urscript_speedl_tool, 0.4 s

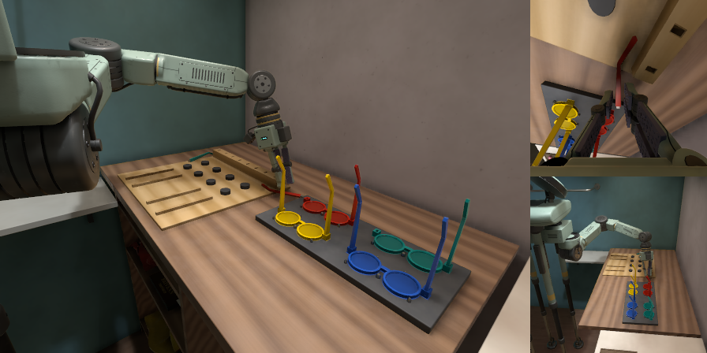R 56 282 684, 27 95 -17, 49 2 87, 18. Base. Camera 1135, 1 37 93, 100 -3 0

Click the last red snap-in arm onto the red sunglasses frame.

speedl(in_tool([-0.001, 0.000, 0.059, -0.02, -0.01, 0.02]), a=5)
rq_move(217)
set_base([0.000, 0.000, 0.000])
